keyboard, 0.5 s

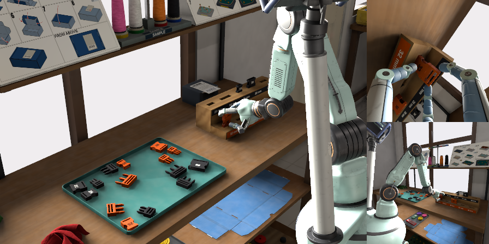R 168 800 1599, -60 48 64, -35 -88 34, 54, tips 0 -34 147, 30 18 147, -30 18 147. Base. Camera 879, 0 46 89, 100 1 0

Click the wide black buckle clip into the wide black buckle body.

> a16 r40 s33 i2 q5 l6 z7 thumb 0 -4 0 index 2 2 0 middle -3 2 0
